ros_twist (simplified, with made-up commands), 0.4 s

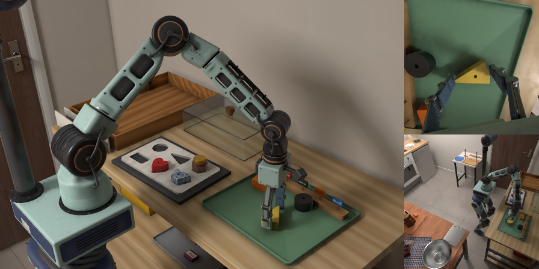R 450 -270 37, 0 0 -100, -93 -37 0, 85. Base. Camera -410 -1037 947, 55 68 -49, 76 -65 -5

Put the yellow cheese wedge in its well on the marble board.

twist: {linear: {x: -0.001, y: -0.001, z: 0.000}, angular: {x: 0.00, y: 0.00, z: 0.00}}
gripper: {position: 0.072}
cmd_vel: {linear: {x: 0.000, y: 0.000}, angular: {z: 0.000}}
